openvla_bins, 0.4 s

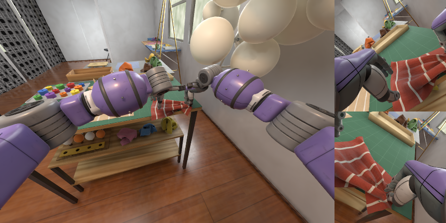R 114 -42 624, -4 80 59, -29 -58 76, 0, tips 12 41 122, 22 49 125, 5 53 125, -13 47 121. L -46 -45 553, -5 65 76, 24 75 -62, 45, tips 15 -16 124, 21 -76 126, 4 -77 125, -13 -78 122. Base. Head 0 37. Camera 363, 0 -80 -60

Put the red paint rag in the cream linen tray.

127 127 129 128 128 128 0 128 128 128 128 128 128 128 128 128 128 128 128 134 143 108 167 125 137 115 128 128 128 128 126 128 128 129 129 128 128 128 128 128 128 128 128
